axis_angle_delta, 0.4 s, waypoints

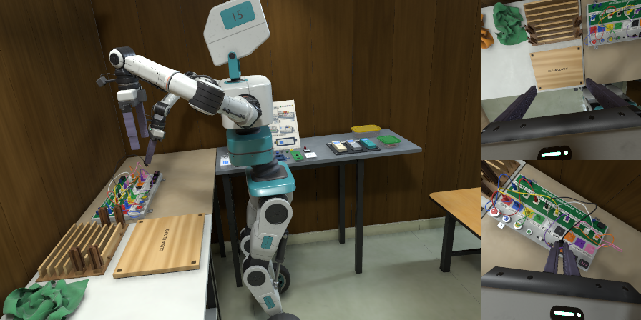R 531 -118 950, 41 12 -91, 37 -93 4, 11. L 409 379 1189, 0 0 -100, 0 -100 0, 128. Base. Camera 100 1493 1481, -1 -94 -34, -99 5 -10

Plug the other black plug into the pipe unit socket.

right position: 5.0 2.1 -6.1; rotation: 0.49 -0.87 -0.08 17.8; gripper: 0.6
left position: 0.0 0.0 0.0
base: 0.0 0.0 0.0
